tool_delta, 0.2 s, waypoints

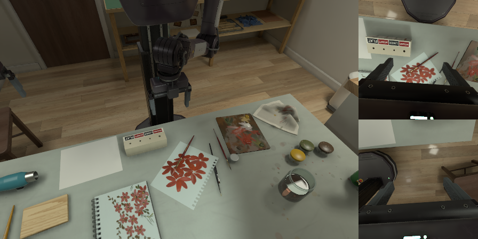R -583 431 489, 0 100 0, -95 0 -33, 110. L -28 476 492, 0 100 0, 95 0 33, 110. Base. Camera 658, 0 74 67, 100 -1 0

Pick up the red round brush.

R500499500500500500500 L500501500500500500500 B518464488
